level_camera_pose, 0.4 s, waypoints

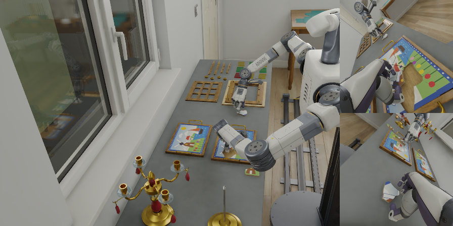R 340 1104 1738, 0 100 -1, -51 -1 -86, 36, tips 15 12 112, 15 81 113, 7 44 74, -10 41 66, -22 39 59. L 210 1099 1368, -1 100 0, -33 0 -94, 21, tips 17 -22 107, 17 -71 108, 6 -45 63, -10 -42 56, -22 -42 51. Base. Camera 1126, -5 53 85, 100 9 0
R585776685500600499449499414036t500500500i500500500m500500500r500500500l500500500 L552775592499600500467500406021t500500500i500500500m500500500r500500500l500500500 B500500500

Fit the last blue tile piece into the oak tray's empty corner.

R585778684500600500449500414036t500501501l501500499 L552775592499600500467500406006t501488496i502512495m500501500r500500501
